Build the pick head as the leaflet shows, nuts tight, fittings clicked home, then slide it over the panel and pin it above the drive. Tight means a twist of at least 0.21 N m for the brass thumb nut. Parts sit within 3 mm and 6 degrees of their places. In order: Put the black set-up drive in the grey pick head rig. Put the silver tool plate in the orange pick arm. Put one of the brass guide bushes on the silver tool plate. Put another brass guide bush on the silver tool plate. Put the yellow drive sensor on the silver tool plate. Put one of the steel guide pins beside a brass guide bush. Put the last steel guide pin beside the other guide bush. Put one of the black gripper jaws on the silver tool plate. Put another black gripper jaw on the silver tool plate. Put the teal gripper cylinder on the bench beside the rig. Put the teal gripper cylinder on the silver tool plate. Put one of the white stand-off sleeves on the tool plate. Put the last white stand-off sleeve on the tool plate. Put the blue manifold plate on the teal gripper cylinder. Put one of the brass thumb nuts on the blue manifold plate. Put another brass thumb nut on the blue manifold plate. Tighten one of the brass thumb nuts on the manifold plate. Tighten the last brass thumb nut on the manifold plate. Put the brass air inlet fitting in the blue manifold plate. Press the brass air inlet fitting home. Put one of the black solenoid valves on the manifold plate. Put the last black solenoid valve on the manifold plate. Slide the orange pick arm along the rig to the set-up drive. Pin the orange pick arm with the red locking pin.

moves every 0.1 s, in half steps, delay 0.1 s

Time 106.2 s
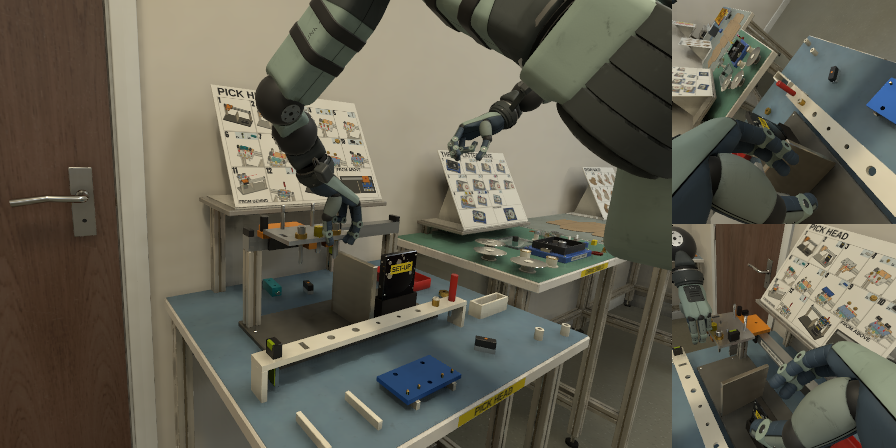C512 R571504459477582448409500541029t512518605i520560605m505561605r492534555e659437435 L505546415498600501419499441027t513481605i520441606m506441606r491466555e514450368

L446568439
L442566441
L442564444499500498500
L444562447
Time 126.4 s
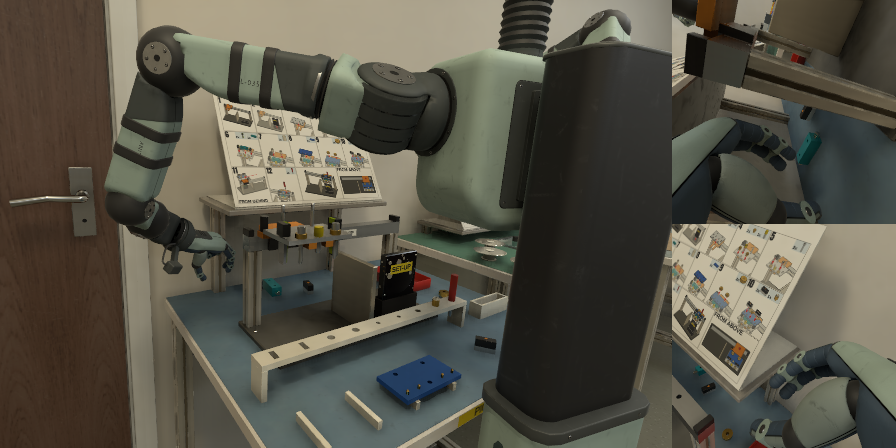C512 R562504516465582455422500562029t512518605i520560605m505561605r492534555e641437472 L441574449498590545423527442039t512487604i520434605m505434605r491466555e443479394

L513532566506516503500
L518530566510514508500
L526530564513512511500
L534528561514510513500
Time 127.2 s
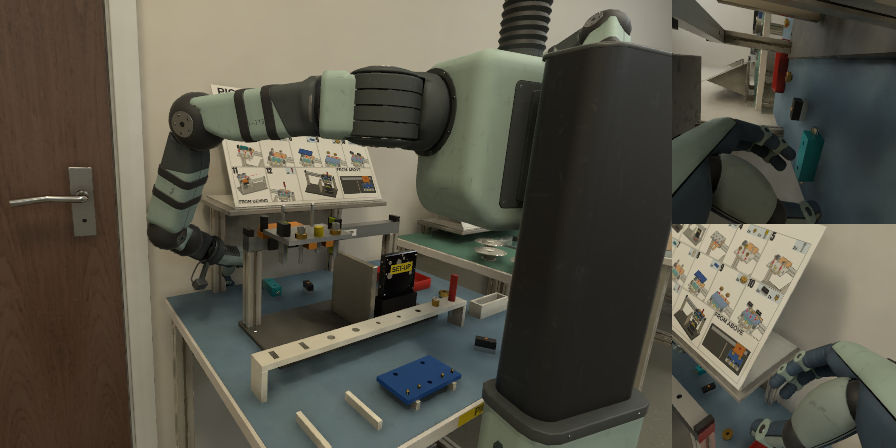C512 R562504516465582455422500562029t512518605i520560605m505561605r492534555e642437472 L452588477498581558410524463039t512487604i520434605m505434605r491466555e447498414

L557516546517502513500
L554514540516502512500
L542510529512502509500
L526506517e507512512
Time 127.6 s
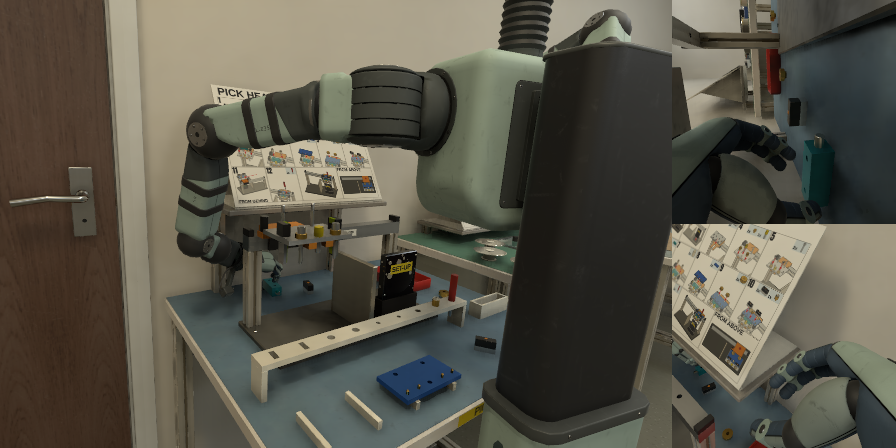C512 R562504516465582455422500562029t512518605i520560605m505561605r492534555e642437472 L463592486492573567408520467039t512487604i520434605m505434605r491466555e451501421

L514502508504500502500e504504502
hold
hold
hold
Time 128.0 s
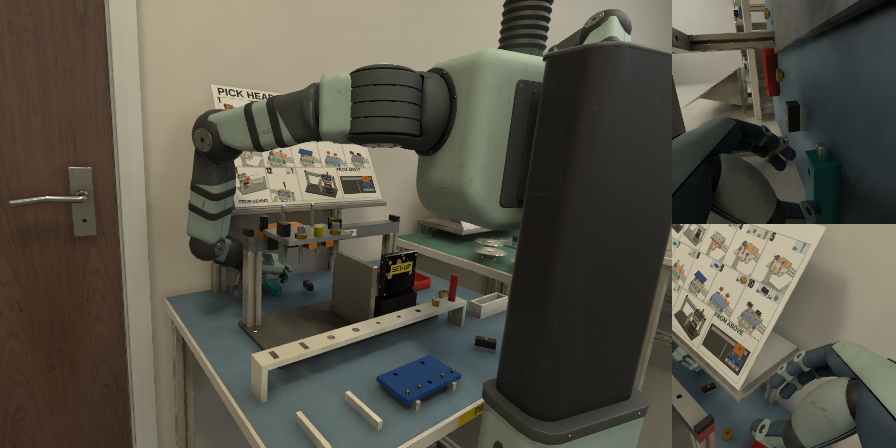C512 R562503516465582455422500562029t512518605i520560605m505561605r492534555e642437472 L465592488491572569407520468039t512487604i520434605m505434605r491466555e451502421

L500506507
L498514517
L497522523500498500500
L498522524
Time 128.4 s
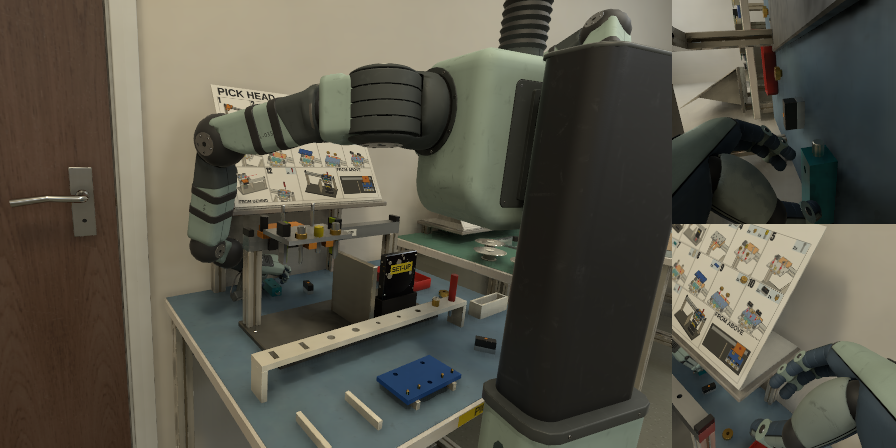C512 R562504516465582455422500562029t512518605i520560605m505561605r492534555e642437472 L465594490491572569407520468039t512487604i520434605m505434605r491466555e452504422

L499518519
L500512512
R502498496
L500500500
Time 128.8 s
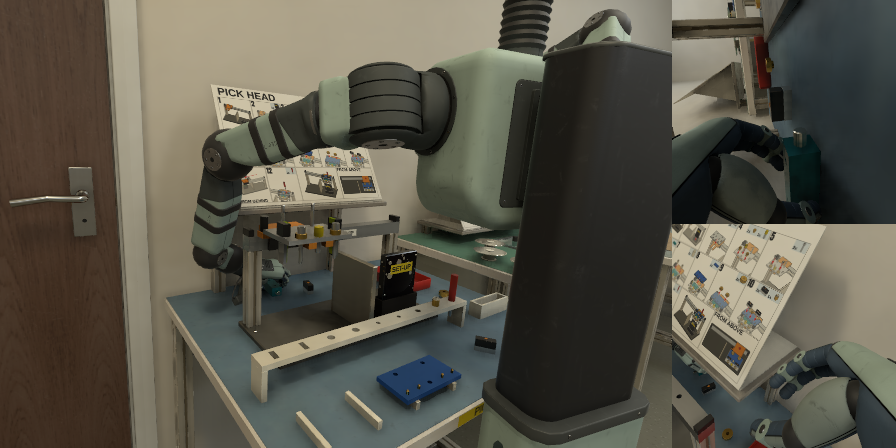C512 R562504516465582455422500562029t512518605i520560605m505561605r492534555e642437472 L465598494491572569408520467039t512487604i520434605m505434605r491466555e455510424

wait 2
Lt500498500i500502500m500501500
Lt500494500i500505500m500505500
Lt500491500i500508500m500508500
Lt500495500i500505500m500510500
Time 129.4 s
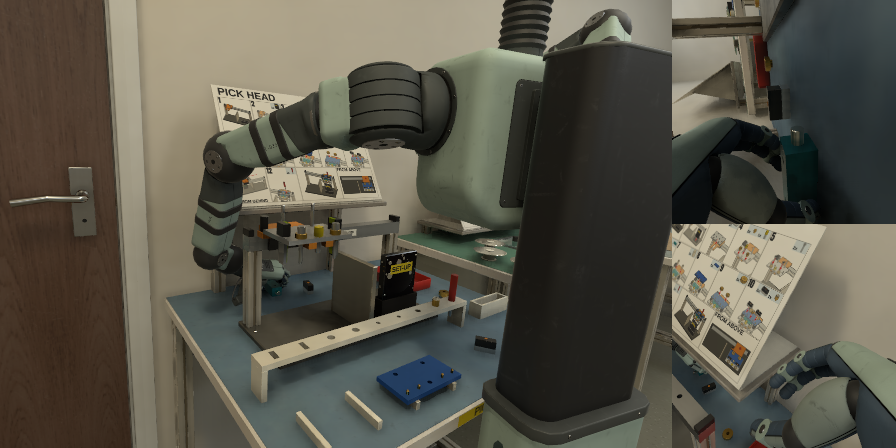C512 R562504516465582455422500562029t512518605i520560605m505561605r492534555e642437472 L464598494491572569408520467036t512485604i520436605m505435605r491466555e455511424

Lt500496500i500505500m500504500
Lt500501500i500502500m500502500
Lt501493499i500503499m500502499
Lt501486496i499506498m500506497r500500497
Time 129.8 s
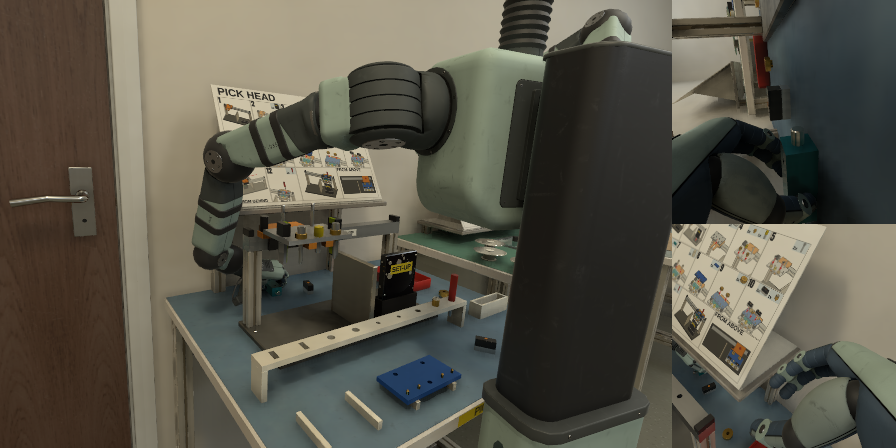C512 R563504516465582455422500562029t512518605i520560605m505561605r492534555e642437472 L465598494491572569408520467025t512480604i520442605m505442605r491466555e455510424

Lt502480494i499509498m500508497
Lt502482494
L502496496t502482494i499510497m500509497r500500498
L505482488i499510497r500500498
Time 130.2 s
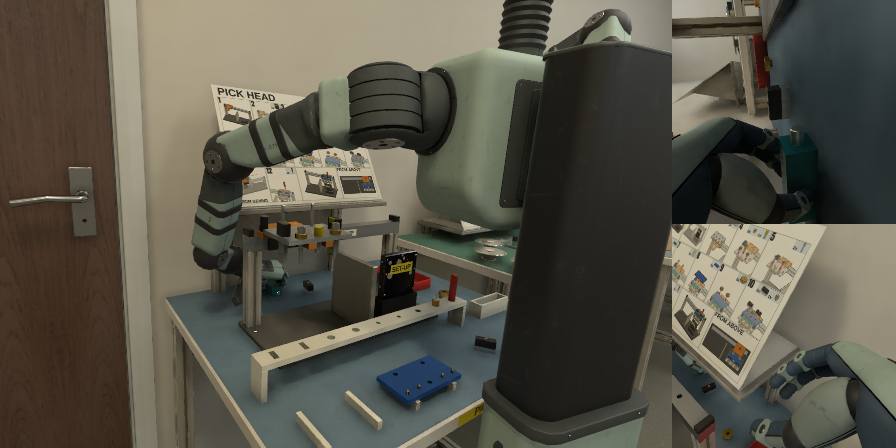C512 R562504516465582455422500562029t512518605i520560605m505561605r492534555e642437472 L464598494491572569408520467021t513477604i520443605m505443605r491466552e455510424

L505466476t501483495r500500498
L500460465r500500498
L493466456498502497500
L470472453492500493500t501482494r500499498
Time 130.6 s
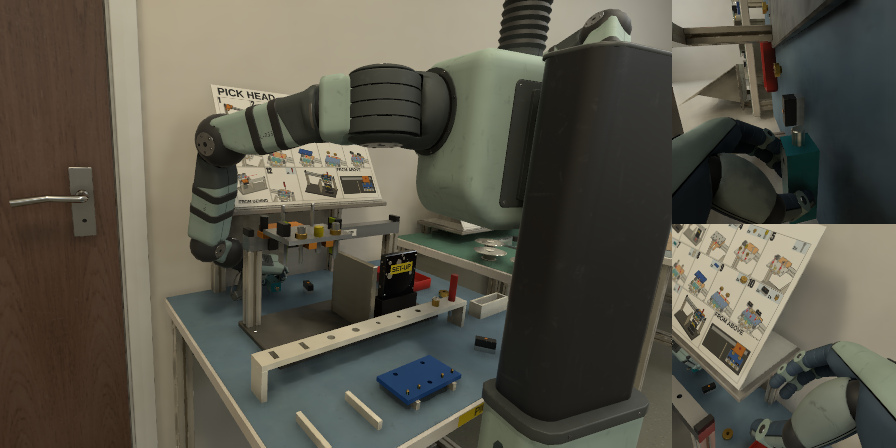C512 R563504516465582455422500562029t512518605i520560605m505561605r492534555e642437472 L464592489491572569408520467021t513478604i520444605m506443605r491466550e452504422

L451476452487498489500
L443478450483498487500
L443478445483498487500i499509498r500499498
L444478435
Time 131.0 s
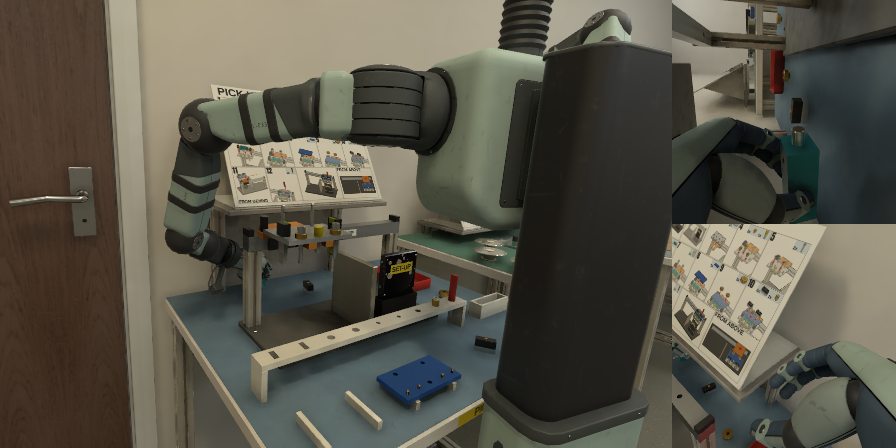C512 R562504516465582455422500562029t512518605i520560605m505561605r492534555e642437472 L454588479496579561410523464021t513478604i520444605m506443605r491465548e448498415

L445484421496498498500
L451496408501500502500e483506436
L459510399506502506500
L473522391510502508500
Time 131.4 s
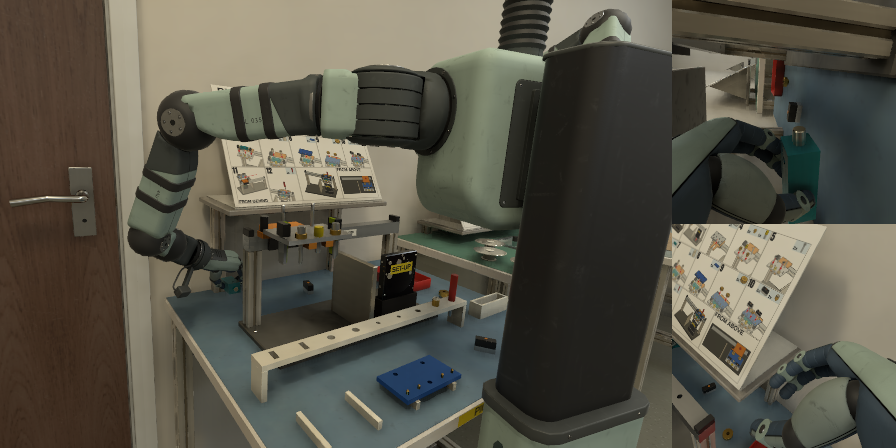C512 R562504516465582455422500562029t512518605i520560605m505561605r492534555e642437472 L443586462497580560410524463021t513478604i520444605m506443605r491464547e444497404

L487528390510502508500
L509528393510504508500
L531524394510504508500
L552518398510502508500
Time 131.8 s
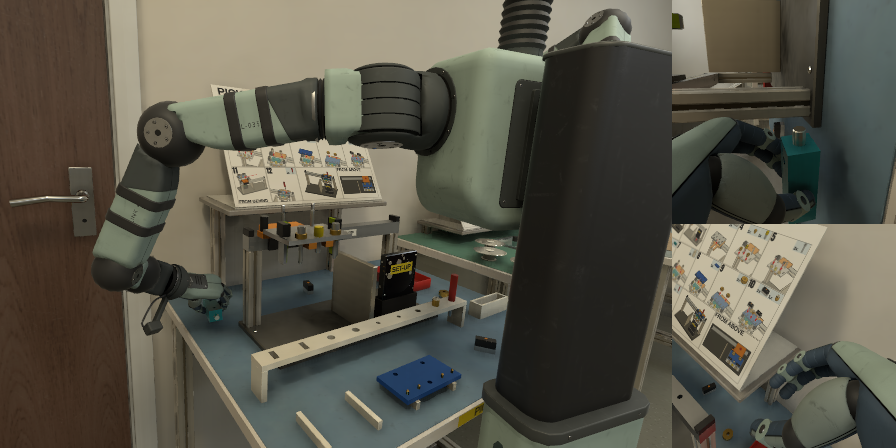C512 R562504516465582455422500562029t512518605i520560605m505561605r492534555e642437472 L442593437493575566408521467021t513478604i520444605m506443605r491464547e443503389

L561512406507502505500e500494449
L561508423
L554506438
L538508457
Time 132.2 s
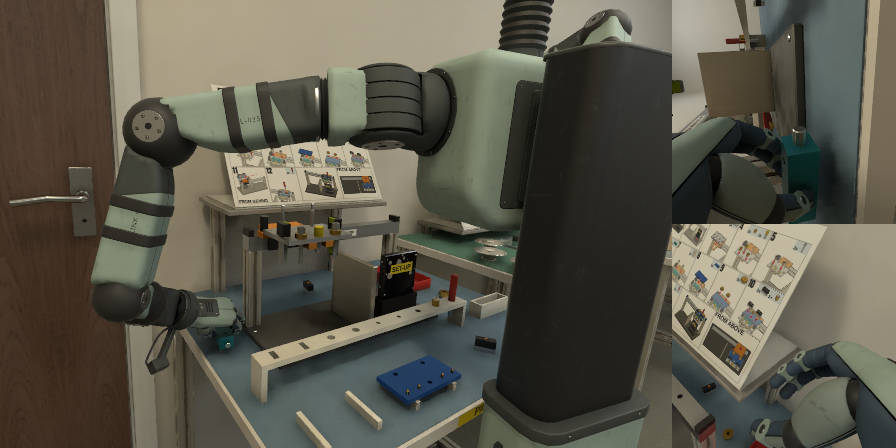C512 R562503516465582455422500562029t512518605i520560605m505561605r492534555e642437472 L453595422491572569407519468021t513478604i520444605m506443605r491464547e443502382

L523508473500500500500
L513504486
L506500494
hold
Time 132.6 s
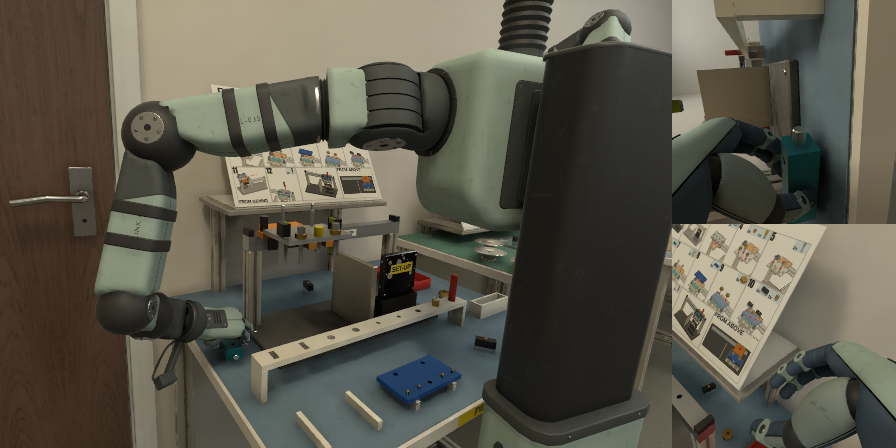C512 R562504516465582455422500562029t512518605i520560605m505561605r492534555e642437472 L457596417491572568407519468021t513478604i520444605m506443605r491464547e444503381

hold
L503500501
L503502501499500503500
L502504499
L502504499498500501500
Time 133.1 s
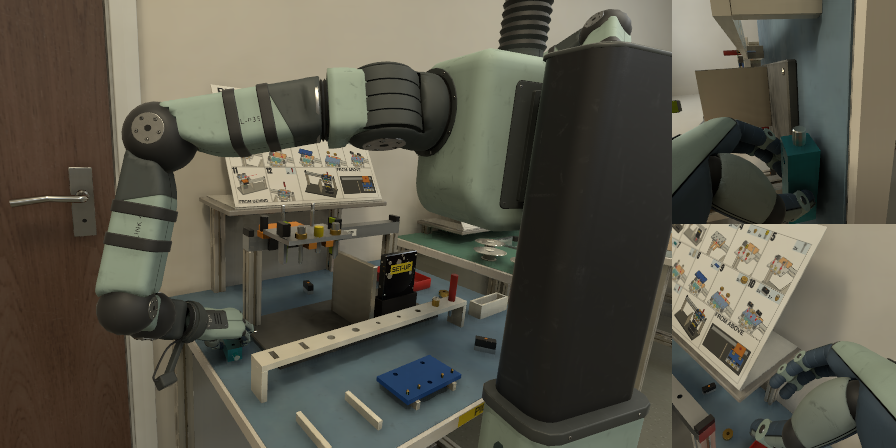C512 R562504516465582455422500562029t512518605i520560605m505561605r492534555e642437472 L457597417491573568407518468021t513478604i520444605m506443605r491464547e444503381

L502504499497500502500
L502504499
L502504499
hold
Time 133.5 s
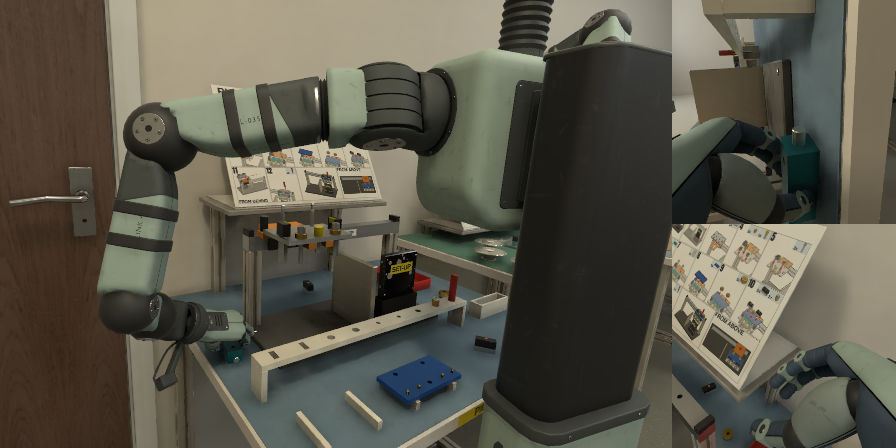C512 R562504516465582455422500562029t512518605i520560605m505561605r492534555e642437472 L457598417490573567407517467021t512478604i520444605m506443605r491464547e444504382

L502498499
hold
L502498499
Lt503482494
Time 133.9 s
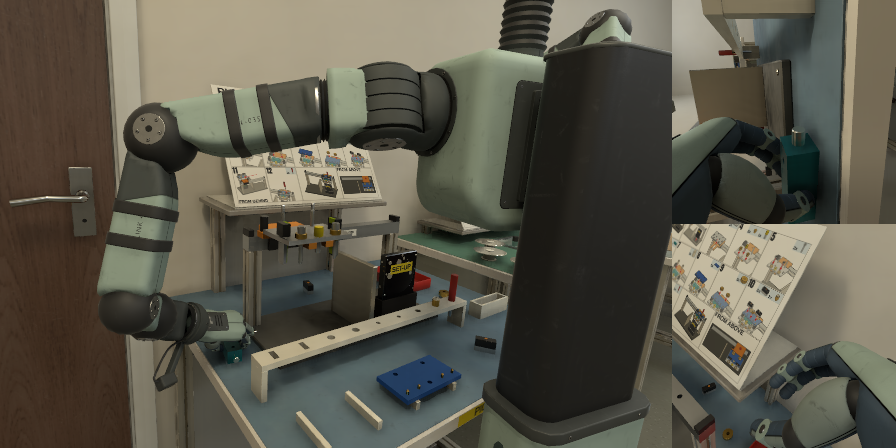C512 R562504516465582455422500562029t512518605i520560605m505561605r492534555e642437472 L457598417490574567407517467021t512478604i520444605m506443605r491464547e444504382

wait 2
Lt501488497i499506498m499506498
Lt500497500i500501500m500501500
Lt500501500i500499500m500499500
hold
Lt500500499i500499500m500499500
Lt500501500i500499500m500499500
Lt500503500i500496500m500496500
Lt500508500i500493500m500493500r500501503
Lt500507500r500502505
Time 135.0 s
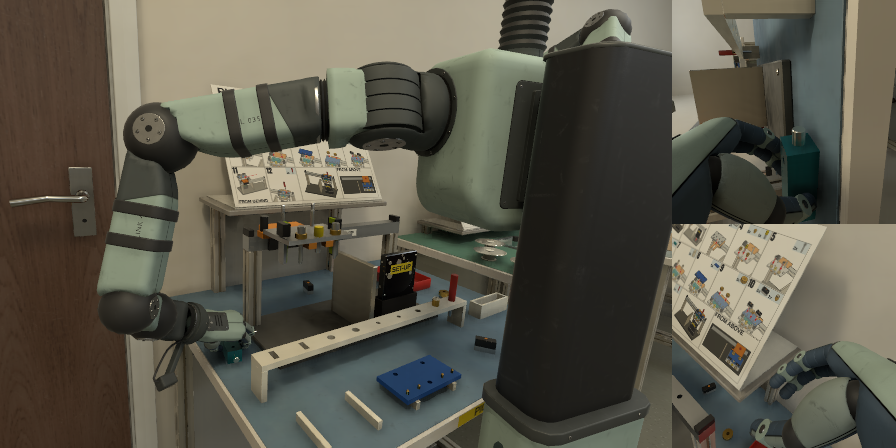C512 R562504516465582455422500562029t512518605i520560605m505561605r492534555e642437472 L457598417490573567407517467027t512481604i520441605m506441605r491464547e444504382

Lr500502506
Lr500501505
Lr500500504
L502494496
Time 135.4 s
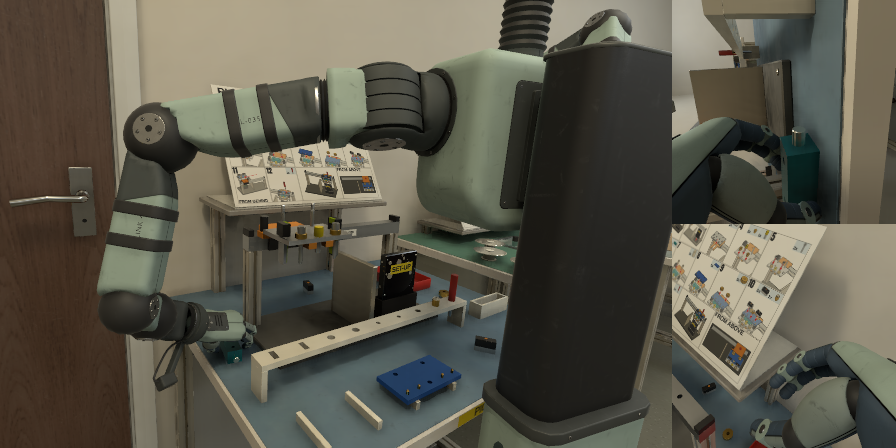C512 R562504516465582455422500562029t512518605i520560605m505561605r492534555e642437472 L457598417490573567407517467039t512487604i520435605m506435605r491466553e444504382

L505484485
L506472478500498500500
L502468483496492498500
L496466498490482494500
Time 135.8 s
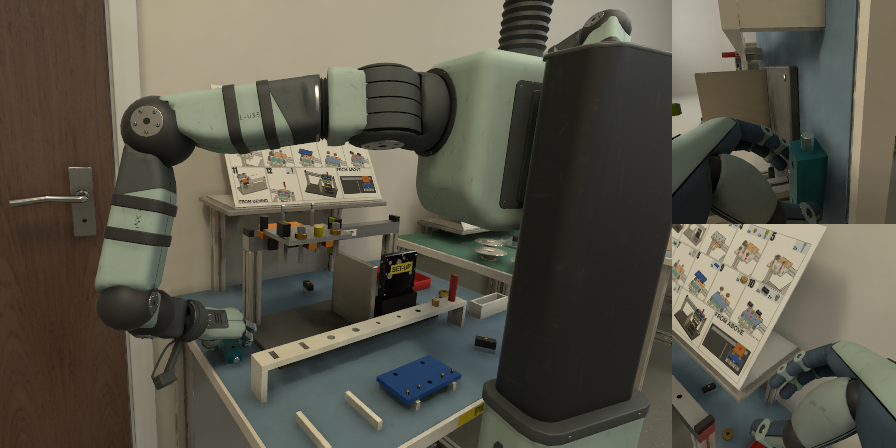C512 R562504516465582455422500562029t512518605i520560605m505561605r492534555e642437472 L457595415490574567407517467040t512488604i520435605m506434605r491466555e443501381

L482462517481470490500e492446530
L469458530474462487500e495432542
L462456534470456485500
L459456533470454485500
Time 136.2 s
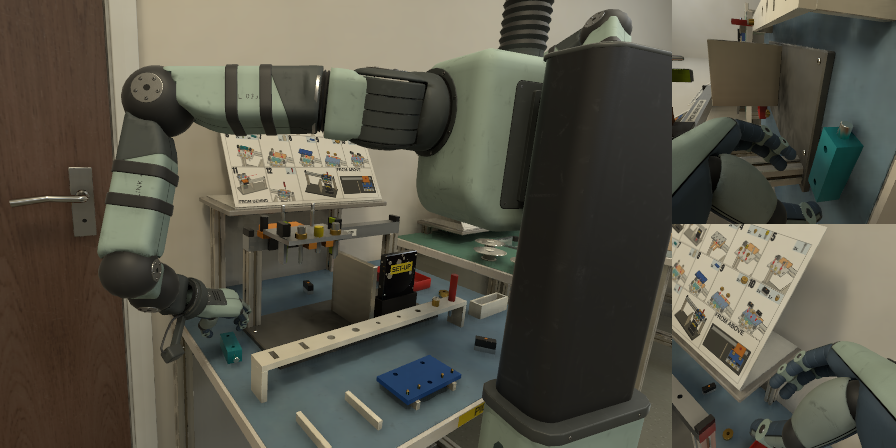C512 R562504516465582455422500562029t512518605i520560605m505561605r492534555e641437472 L453588417483582554417517448040t512488604i520435605m506434605r491466555e442490386

L458458531472456484500
L456458532472456484500
L455458533475456480500
L451456535477456476500
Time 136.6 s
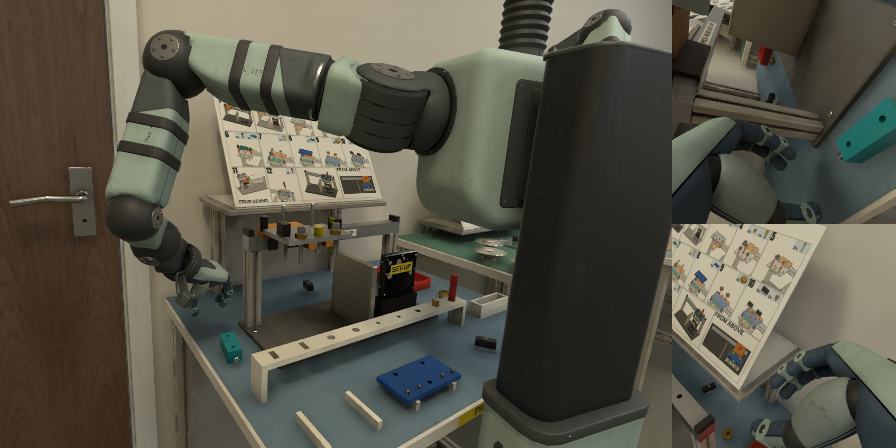C512 R562504516465582455422500562029t512518605i520560605m505561605r492534555e642437472 L444579423480594529440512421040t512488604i520435605m506434605r491466555e444476398

L449452539479456475500
L448450542480458477500
L451454540483464480500
L460462535485470483500
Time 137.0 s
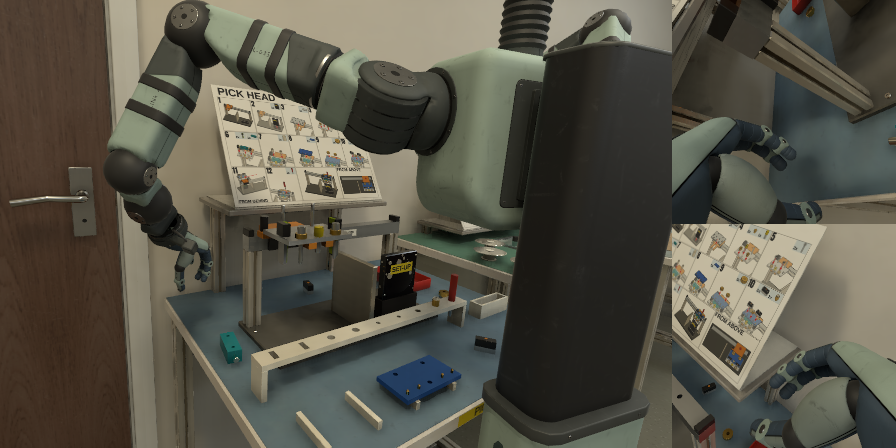C512 R562504516465582455422500562029t512518605i520560605m505561605r492534555e642437472 L432569432492599507472504404040t512488604i520435605m506434605r491466555e450462407

L473472525491480489500
L484480516494488494500
L494490506498494497500
hold
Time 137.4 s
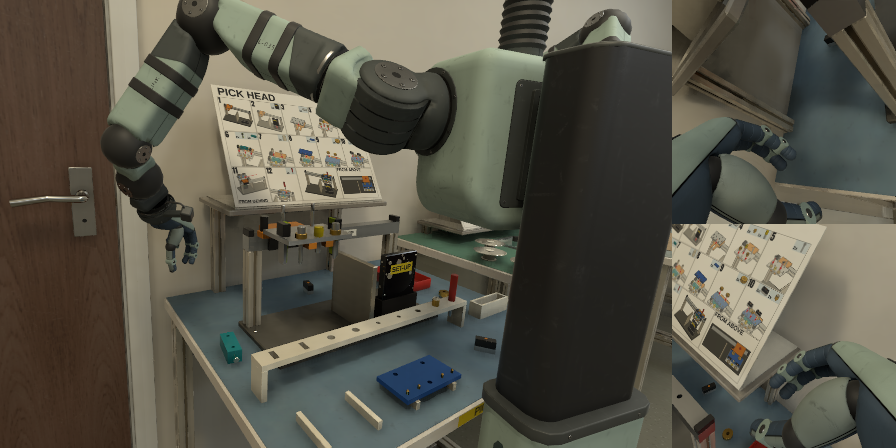C512 R562504516465582455422500562029t512518605i520560605m505561605r492534555e642437472 L427564436499600500484500401040t512488604i520435605m506434605r491466555e451460408

hold
B498500501
B490501508
L502498496 B476502519
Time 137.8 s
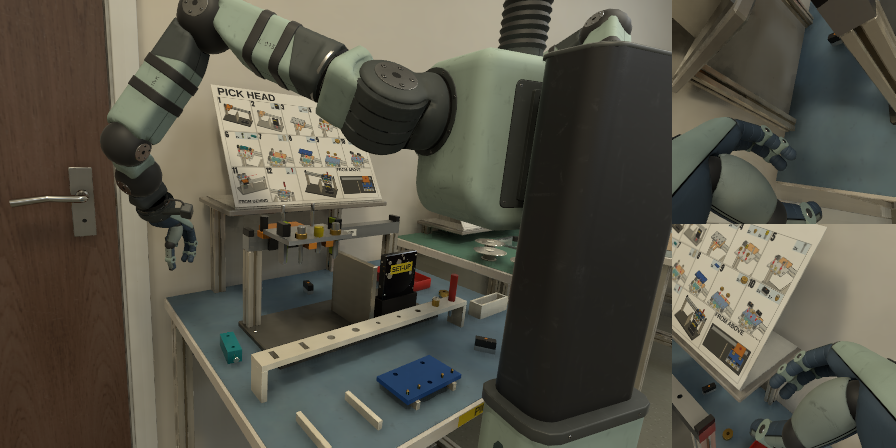C512 R562504516465582455422500562029t512518605i520560605m505561605r492534555e642437472 L426564436500600500485500401040t512488604i520435605m506434605r491466555e451460408

B461502531
B449503540
B442503546
B439503548
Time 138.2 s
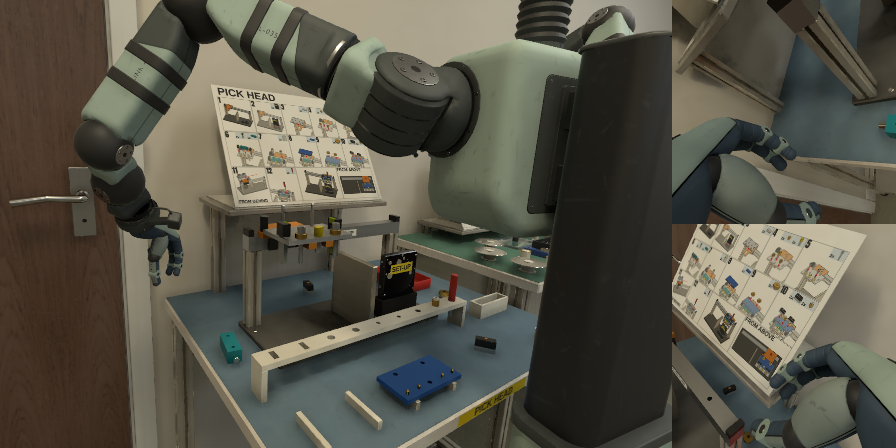C512 R557504502468582452417500556029t512518605i520560605m505561605r492534555e640437463 L428564411500600500493500400040t512488604i520435605m506434605r491466555e455459384

B442502546
B449502541
B460502532
B474502521
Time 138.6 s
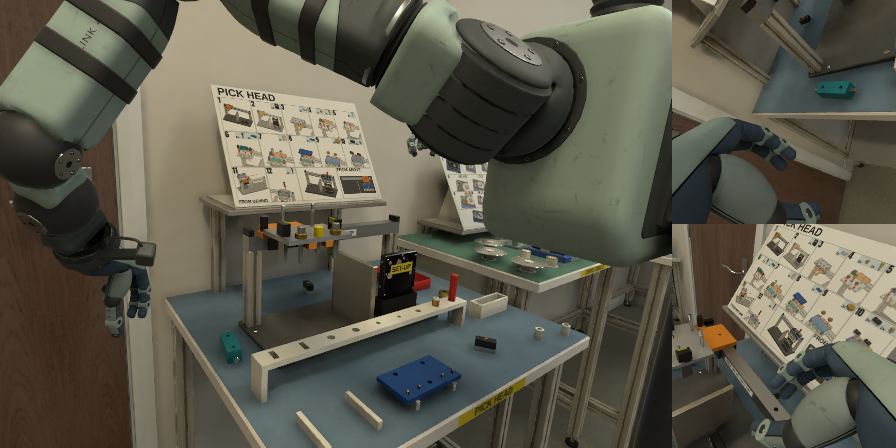C512 R551503473475582449410500543029t512518605i520560605m505561605r492534555e637437447 L436564365499600501507501400040t512488604i520435605m506434605r491466555e467460341

hold
hold
hold
hold
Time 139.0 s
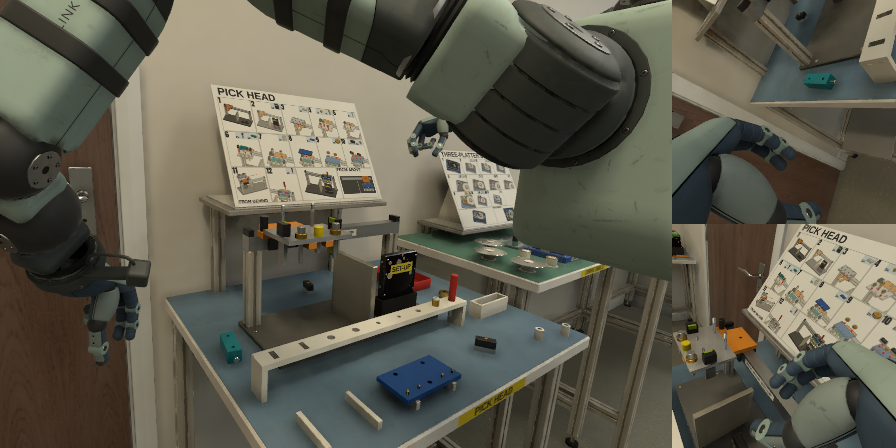C512 R550503468477582448409500541029t512518605i520560605m505561605r492534555e637437446 L438564357499600501510501400040t512488604i520435605m506434605r491466555e469460336

hold
hold
hold
hold
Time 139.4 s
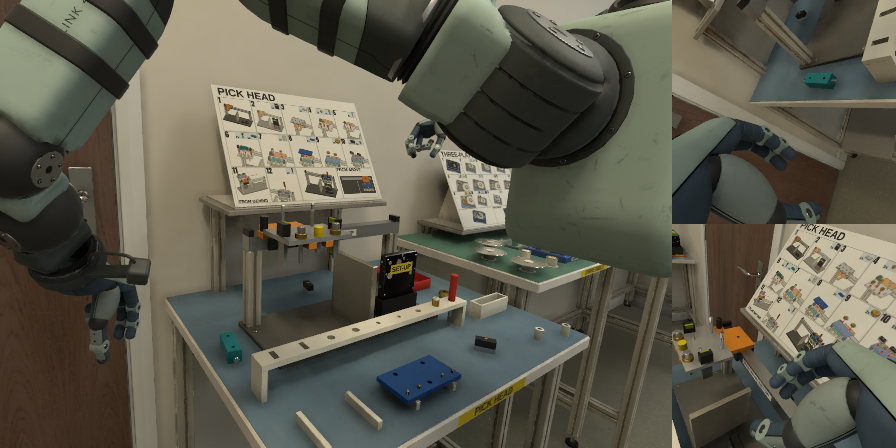C512 R550503468477582448409500541029t512518605i520560605m505561605r492534555e637437445 L438564358499600500510500400040t512488604i520435605m506434605r491466555e468460336

hold
L506498515500510504500
R503498498 L514498529502522508500
L523510556503534512500
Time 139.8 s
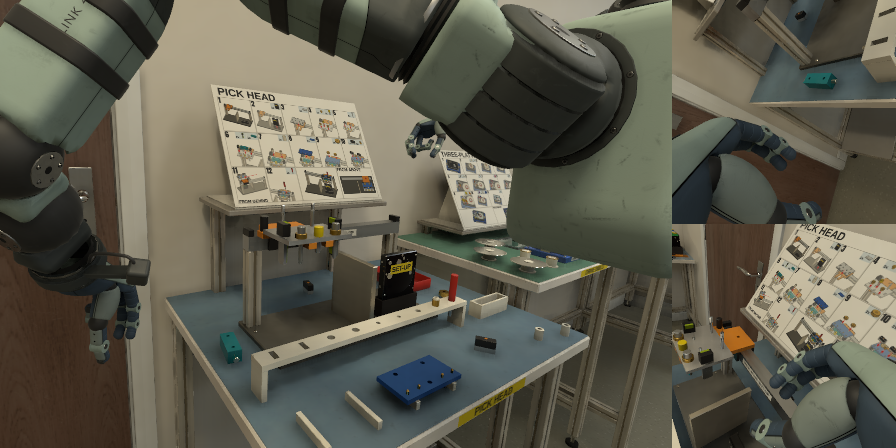C512 R549504469477582448409500541029t512518605i520560605m505561605r492534555e637437445 L438564359498600500507500400040t512488604i520435605m506434605r491466555e468460337

L530524580502542515500
L535534595503548517500
L534538598504550519500
L533542596507554519500
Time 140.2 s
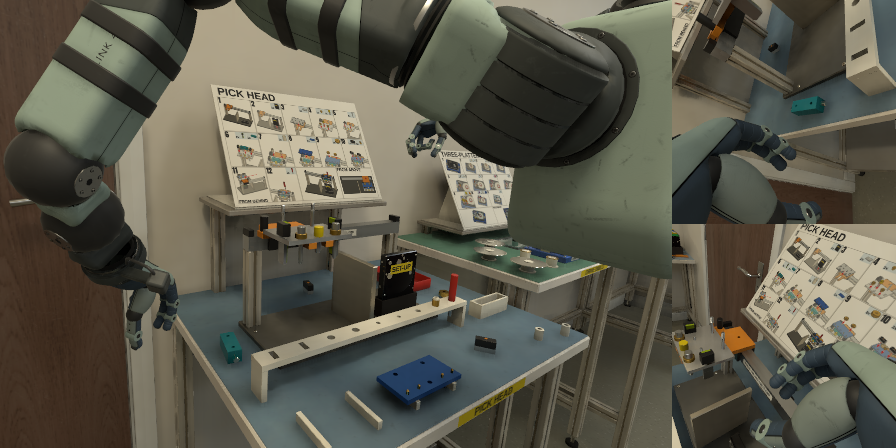C512 R550503468477582448409500541029t512518605i520560605m505561605r492534555e637437445 L443569374489599504478502402040t512488604i520435605m506434605r491466555e468463347

L531544593507556519500
L528544592510554517500
L528544592514554515500
L526546592515550514500
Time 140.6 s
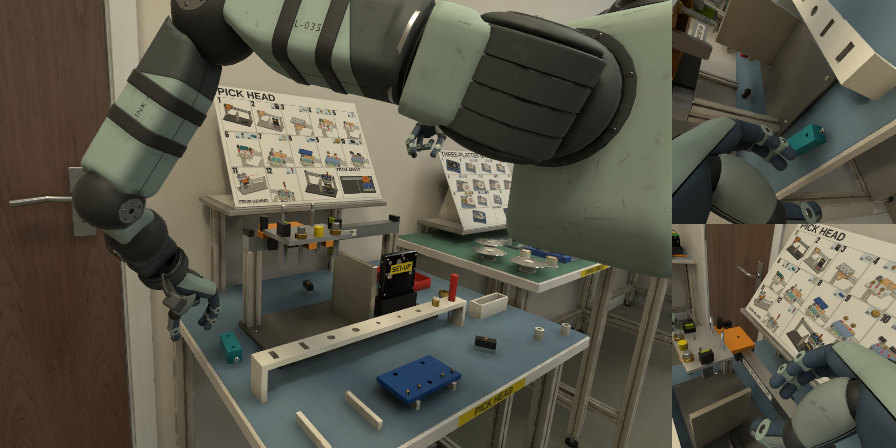C512 R550503469477582448409500541029t512518605i520560605m505561605r492534555e637437445 L450579397479596518439501421040t512488604i520435605m506434605r491466555e469477363

L525546590513546514500
L523540579512540512500
L518532563511534510500
L511522538507526508500
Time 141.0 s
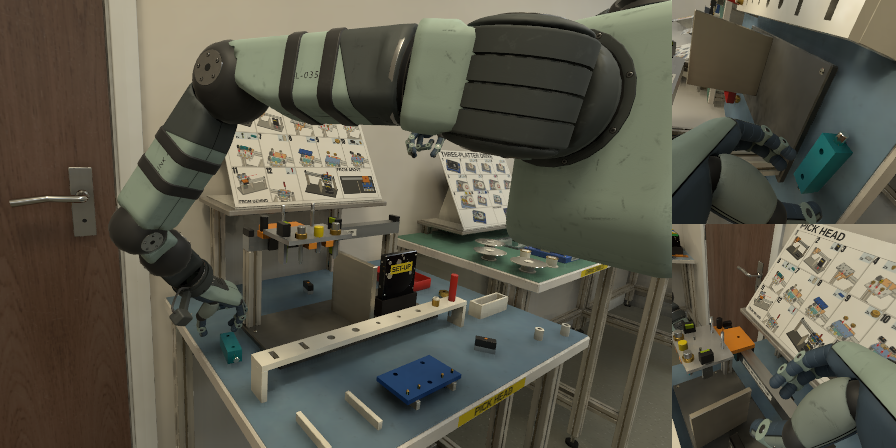C512 R550504469477582448409500541029t512518605i520560605m505561605r492534555e637437445 L455589415480592533417501445040t512488604i520435605m506434605r491466555e472491370

L507514519505518504500
L503504505504508502500
L502500499
hold
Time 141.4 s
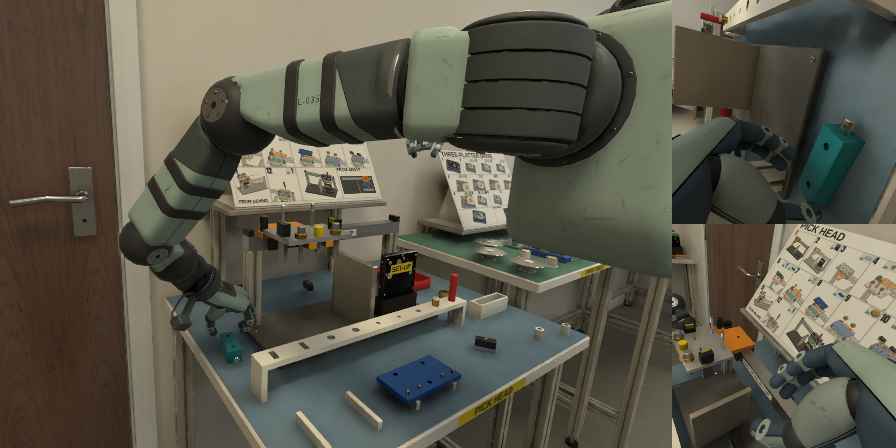C512 R550504469477582448409500541029t512518605i520560605m505561605r492534555e638437445 L456591420481591538411500455040t512488604i520435605m506434605r491466555e472496370

hold
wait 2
L501500497
hold
hold
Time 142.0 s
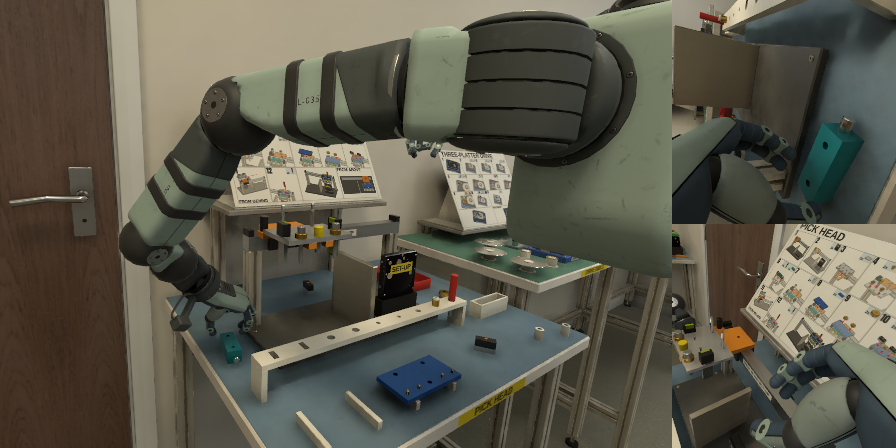C512 R550504469477582448409500541029t512518605i520560605m505561605r492534555e637437445 L455592420481590538411500454040t512488604i520435605m506434605r491466555e472496370

hold
L500512504
L499526510
L497528511
L498520508
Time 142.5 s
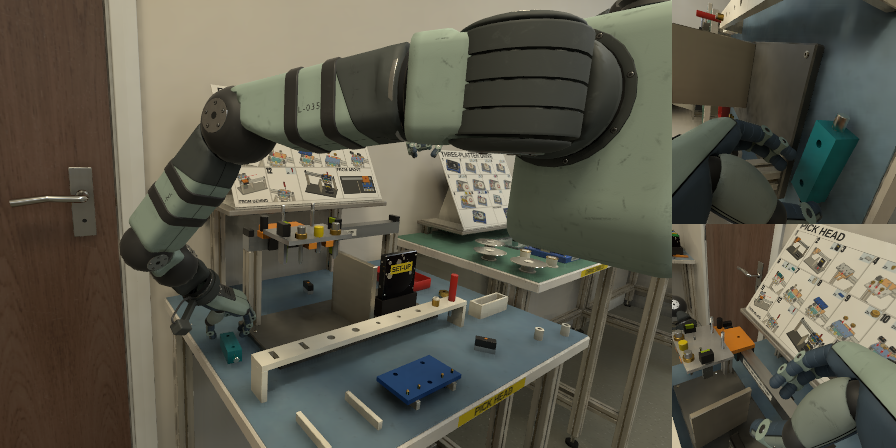C512 R550504469477582448409500541029t512518605i520560605m505561605r492534555e637437445 L455595421481591538411500454040t512488604i520435605m506434605r491466555e472500370

L500510504
hold
L502498499
hold
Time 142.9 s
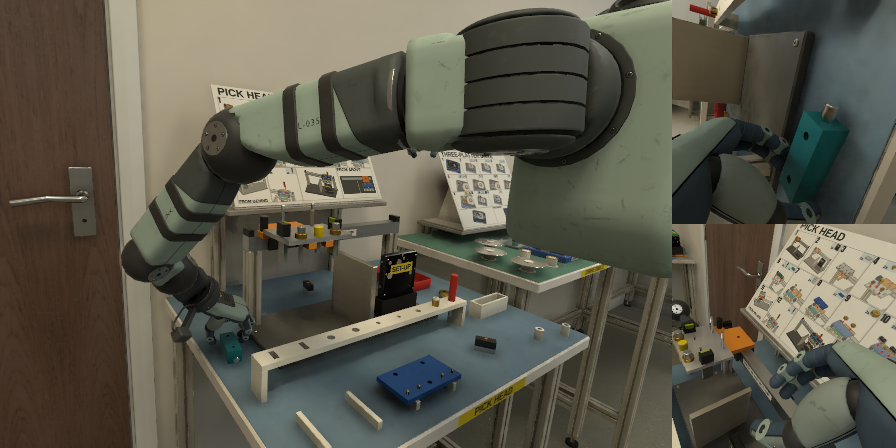C512 R550504469477582448409500541029t512518605i520560605m505561605r492534555e637437445 L455598422481591538411500454040t512488604i520435605m506434605r491466555e473504369

Lt500498500i500502500m500501500
Lt500494500i500506500m500505500
Lt500491500i500509500m500508500
Lt500490500i500506500m500510500
Lt500497500i500506500m500505500
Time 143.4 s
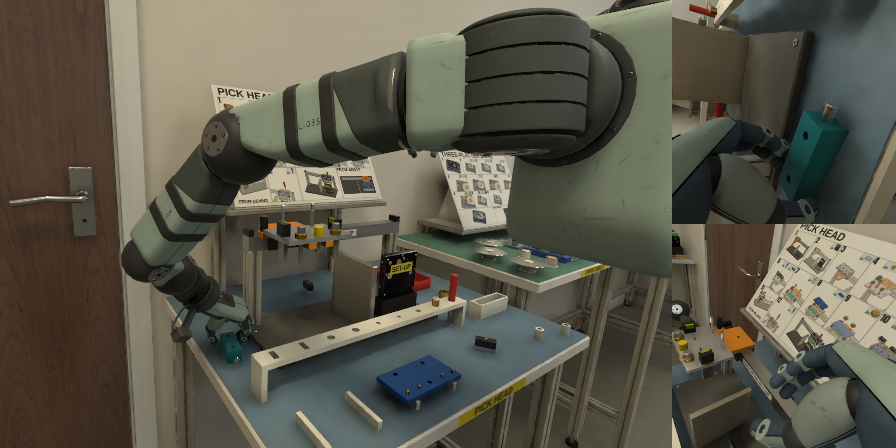C512 R550504469477582448409500541029t512518605i520560605m505561605r492534555e637437445 L455598422481590538411500454028t512481604i520441606m506440605r491466555e473504369

Lt500497500i500501500m500504500
Li499503499m500502499
Lt501489497i499506498m499505498r500500498
Lt502482494i499510497m499508496
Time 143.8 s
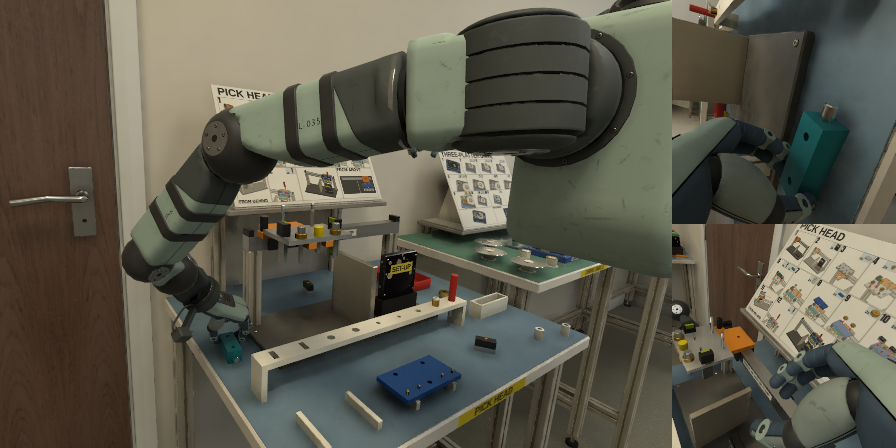C512 R550504469477582448409500541029t512518605i520560605m505561605r492534555e637437445 L455598422481590538411500454023t512479604i520443606m506443605r491466555e473504369

Lt502481494r500500498
L503494498i499510497m500509497r500500498
L503482498r500500498
L503468498r500500498
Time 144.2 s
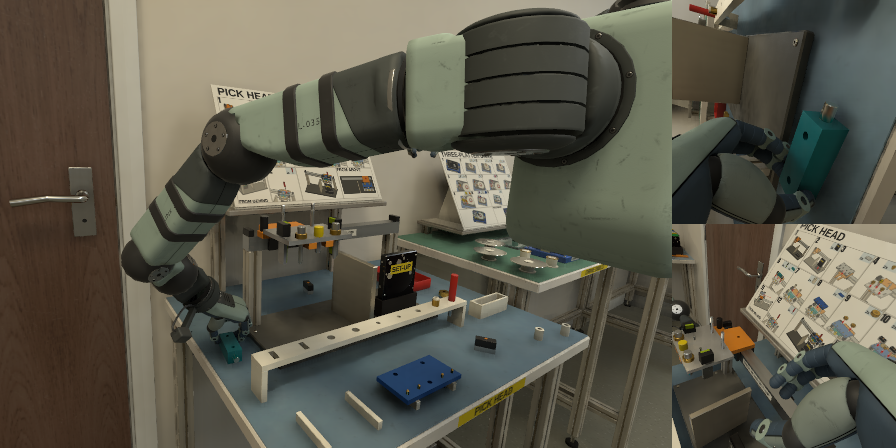C512 R550504469477582448409500541029t512518605i520560605m505561605r492534555e637437445 L455598422481591538411500454020t513477604i520444605m505444604r491466553e473504369

L502456499r500500498
L503454498
L504460500r500499498
L504472500
